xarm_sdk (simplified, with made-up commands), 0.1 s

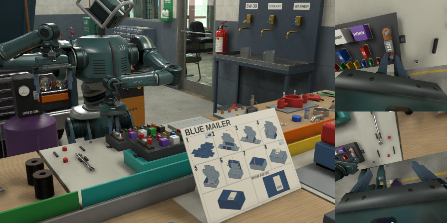R 336 -338 1125, 1 0 -100, -2 -100 0, 110. L 345 -105 908, 0 0 -100, -41 -91 0, 17. Base. Camera 1672 -718 1431, -79 53 -29, 56 83 0
right.set_servo_cartesian([336.1, -338.4, 1124.9, 179.9, -0.3, -1.0])
right.set_gripper_position(850)
left.set_servo_cartesian([345.5, -105.5, 907.9, -179.8, -0.2, -23.9])
left.set_gripper_position(133)
base.move(0.0, 0.0, 0.0)

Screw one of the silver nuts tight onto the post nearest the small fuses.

right.set_servo_cartesian([336.0, -338.2, 1124.7, 179.9, -0.4, -1.0])
left.set_servo_cartesian([344.9, -107.6, 907.9, -179.8, -0.2, 4.5])
base.move(0.0, -0.1, 0.0)
